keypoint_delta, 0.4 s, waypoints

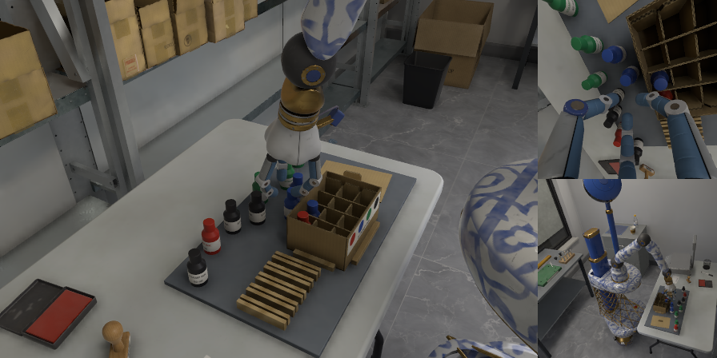R 14 475 640, -13 97 21, 12 22 -97, 28, tips 0 -22 147, 19 11 146, -19 11 147. Base. Camera 1147, -1 59 81, 100 3 0

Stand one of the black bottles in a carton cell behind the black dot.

R448510505500489524515502521t500500500i501500500m500500500 B500500500
